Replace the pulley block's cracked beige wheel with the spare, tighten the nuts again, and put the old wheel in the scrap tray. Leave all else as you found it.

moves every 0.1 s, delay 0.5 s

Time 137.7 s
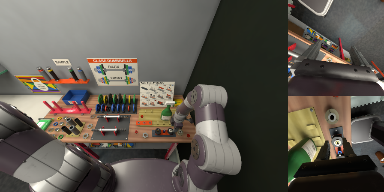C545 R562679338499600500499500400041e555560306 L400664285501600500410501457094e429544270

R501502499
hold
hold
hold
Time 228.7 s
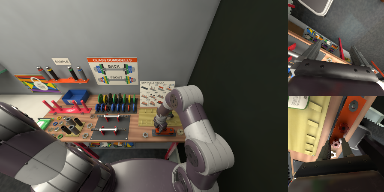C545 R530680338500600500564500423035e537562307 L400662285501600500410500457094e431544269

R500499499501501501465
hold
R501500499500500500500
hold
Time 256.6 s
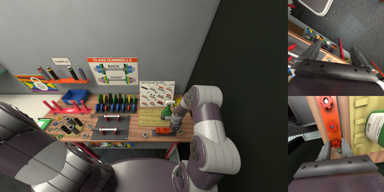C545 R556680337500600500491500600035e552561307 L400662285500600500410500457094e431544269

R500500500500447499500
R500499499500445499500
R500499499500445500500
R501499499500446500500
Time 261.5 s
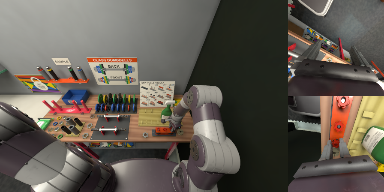C545 R555680337500600499478501597024e552561307 L400662285500600500410500457094e431544269

R500500500501551500500
R501500500501547500500
R501500500500529500500
hold
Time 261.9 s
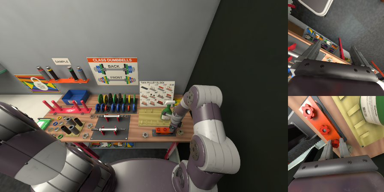C545 R555680337499600500552501585024e553561307 L400662285500600500410500457094e431544269

hold
hold
R500500500501489500511
R500500500501476500500
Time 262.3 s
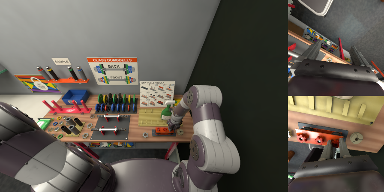C545 R555680337500600500596500526024e552561307 L400662285500600500410500457094e431544269

R501500499500462499500
R501499499500451499500
R500499499500447500500
R500499499500447500500
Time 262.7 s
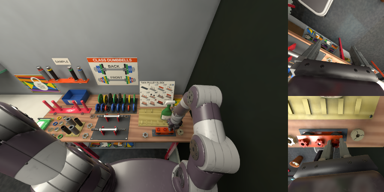C545 R555680337500600500598500518024e553561308 L400662285501600500410500457094e431544269

R501499499500446500500
R501500500500446500500
R500500500500446500500
R500499499500445500500
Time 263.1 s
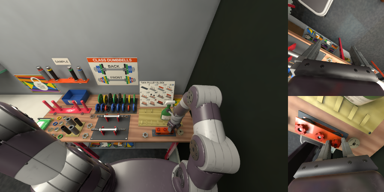C545 R555680337500600500575500567035e552561307 L400662285500600500410500457094e431544269

R500499499500446500500
R500500499500446500500
R501500499500446500500
R501499500500446500500
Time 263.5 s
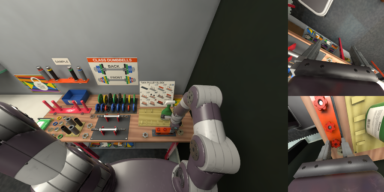C545 R556680337500600500502500600035e552561307 L400662285500600500410500457094e431544269

R500499500500446499500
R500500499500446499500
R500500499500447500500
R501499499500446500500
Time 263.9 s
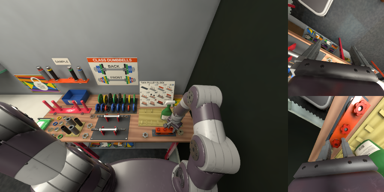C545 R555680337500600500427500569035e552561307 L400662285500600500410500457094e431544269

R501499500500446500500
R500499500500445500500
R500500499500447500500
R501500499500446499500
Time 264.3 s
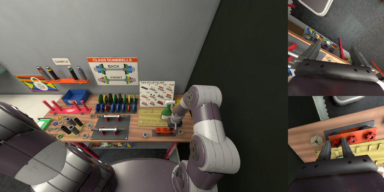C545 R555680337500600500400500493035e552561307 L400662285500600500410500457094e431544269

R501499499501446499500
R500499500500446500500
R500500499500447500500
R500500499500449500500
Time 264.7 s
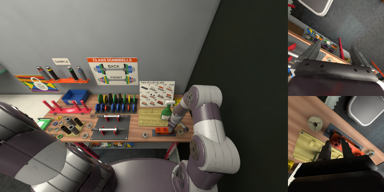C545 R555680337500600500438500421035e552561307 L400662285500600500410500457094e431544269

R501499500500465500500
R501499500500483500500
R500499499500494500500
hold
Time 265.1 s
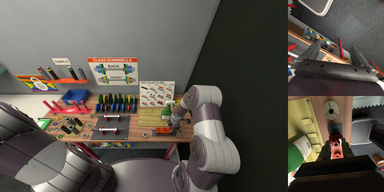C545 R555680337500600500516500401035e552561307 L400662285500600500410500457094e431544269

hold
hold
R501500500501500500465
hold
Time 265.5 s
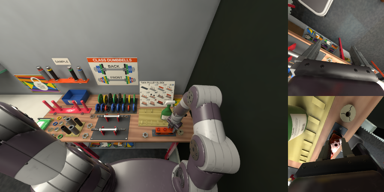C545 R555680337500600500565500424035e552561307 L400662285500600500410500457094e431544269

R500499499500500500500
R500499499
hold
hold
hold
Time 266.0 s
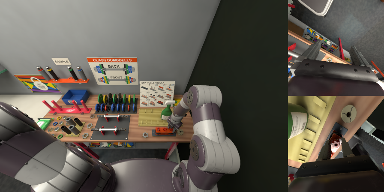C545 R555680337500600500566500425035e552561307 L400662285500600500410500457094e431544269

hold
R501500499500506500500
R501500499500517500500
R500500499500530500500
R500500499500542500500
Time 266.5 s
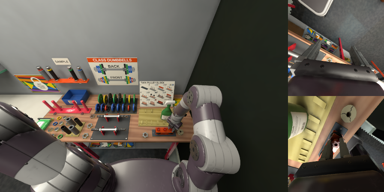C545 R555680337500600500566500425024e552561307 L400662285500600500410500457094e431544269

R501500500500549501500
R501500500500550501500
R500500499500550500500
R500500499500550500500
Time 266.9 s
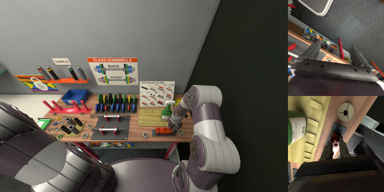C545 R555680337500600500551500414024e552561307 L400662285501600500410500457094e431544269

R500500500500551500500
R500500500500550501500
R500500500500551501500
R501500500500550501500
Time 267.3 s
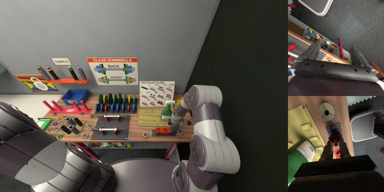C545 R555680337500600500480500402024e553561307 L400662285500600500410500457094e431544269

R500500499500550500500
R500500499500551500500
R500500500501551500500
R501500500501550501500
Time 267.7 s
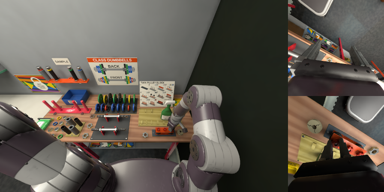C545 R555680337500600500417500444024e552561307 L400662285500600500410500457094e431544269

R501500500500550501500
R500500500500551500500
R500500500500550500500
R500500499501550500500
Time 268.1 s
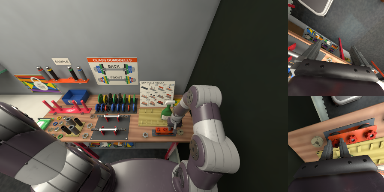C545 R555681337500600500402500518024e552561308 L400662285500600500410500457094e431544269

R501500499501550500500
R501500500500551500500
R501500500500550500500
R500500500501550500500
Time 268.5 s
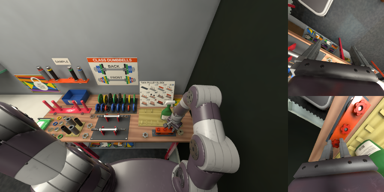C545 R555681337500600499443501582024e552561308 L400662285500600500410500457094e431544269

R500500499501551500500
R501500500500551500500
R501500500500551500500
R501500499500551500500
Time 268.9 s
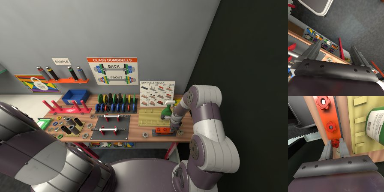C545 R555681337500600499516501599024e553561308 L400662285501600500410500457094e431544269

R500500499501538500500
R500500499500518500500
hold
hold
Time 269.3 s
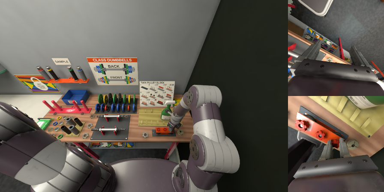C545 R555681337500600499581501559024e552561308 L400662285500600500410500457094e431544269

R501500499500489500511
R501500500500475500500
R500500500500462500500
R500499500500451500500
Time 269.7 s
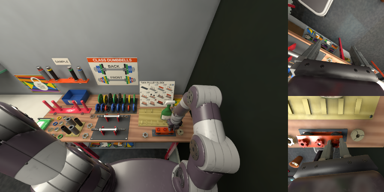C545 R555681337500600500598500518024e552561308 L400662285500600500410500457094e431544269

R501499499500447500500
R501499499501446500500
R500499499501446500500
R500499499500446500500
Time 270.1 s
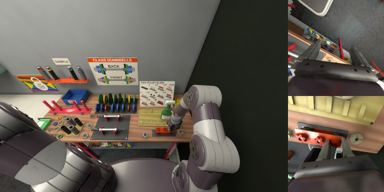C545 R555681337500600500591500542035e553561308 L400662285501600500410500457094e431544269

R500500499500446499500
R501500500500446499500
R500500500500446500500
R500499499500446500500
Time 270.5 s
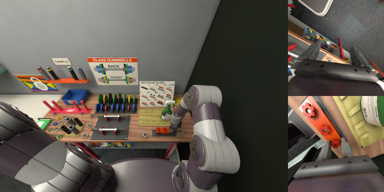C545 R555681337500600500532500595035e552561307 L400662285500600500410500457094e431544269

R501499499500446500500
R501500499500446500500
R500500500500446499500
R500499500500446499500
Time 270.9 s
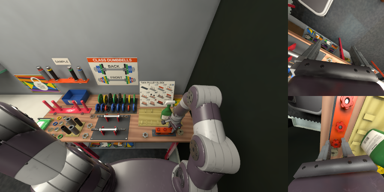C545 R555681337500600500452500588035e552561307 L400662285500600500410500457094e431544269

R500499499500446500500
R501500499500446500500
R501500499500446499500
R500499500500446499500
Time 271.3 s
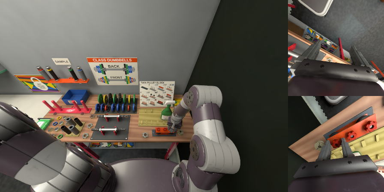C545 R555681337500600500403500523035e553561307 L400662285500600500410500457094e431544269

R500499500500446500500
R501499499500446500500
R501500499500446500500
R500500499500446500500
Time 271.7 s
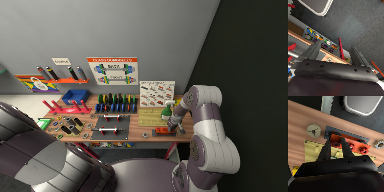C545 R555681337500600500417500444035e552561307 L400662285500600500410500457094e431544269

R500499500500446500500
R500499500501450500500
R500499499501465500500
R501499499500482499500
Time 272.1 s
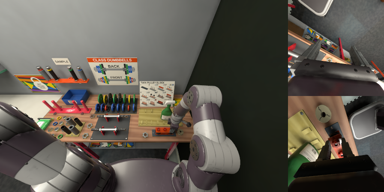C545 R555681337500600500485500401035e552561307 L400662285500600500410500457094e431544269

R501500499500494500500
hold
R500500500500500500500
R500499500
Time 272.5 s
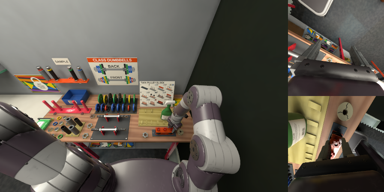C545 R555681337500600500558500419035e552561307 L400662285500600500410500457094e431544269

hold
R501499499500500500465
hold
hold
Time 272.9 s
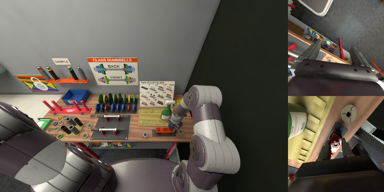C545 R555681337500600500566500425035e552561307 L400662285500600500410500457094e431544269

hold
R500500499500502500500
R500500499500512500500
R500500499500524500500
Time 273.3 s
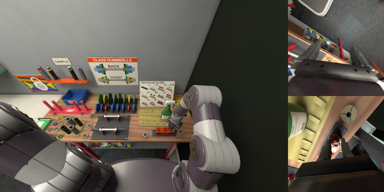C545 R555681337500600500566500425025e552561307 L400662285500600500410500457094e431544269

R500500499500536500500
R500500499500546501500
R500500500500550501500
R500500500500550500500
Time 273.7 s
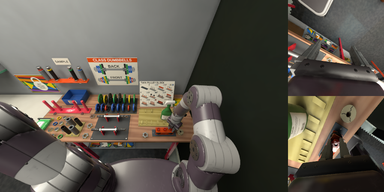C545 R555681337500600500563500422025e552561307 L400662285500600500410500457094e431544269

R500500500500550500500
R500499500501551501500
R500499500501551501500
R500499500500551500500
